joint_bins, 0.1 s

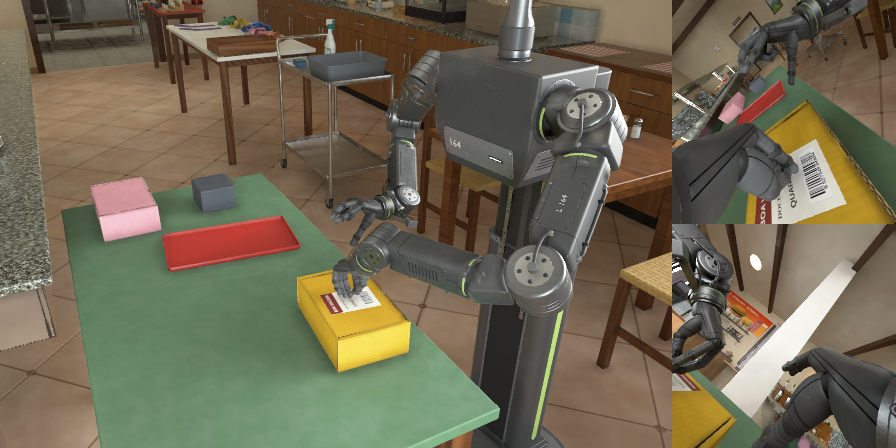R joints -40 52 -33 126 75 56 -55, 312 -210 162, 85 8 -53, 52 5 85, 81, tips 12 -10 103, 20 86 105, 6 90 106, -8 34 55, -18 33 50. L joints 47 25 -81 101 -115 49 158, 381 -64 96, 0 -6 -100, -1 100 -6, 0, tips 12 -40 99, 20 -41 105, 3 -42 105, -11 -42 102, -23 -44 92. Torso joints 812. Base. Camera 965 786 796, -47 -75 -46, -84 54 0

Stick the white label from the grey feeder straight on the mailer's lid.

128 128 128 128 128 128 128 255 128 128 128 128 128 128 128 128 128 128 128 128 128 128 128 127 128 128 127 128 127 127 0 128 128 128 128 128 128 128 128 128 128 128 128 128 128 128 128 128 128 128
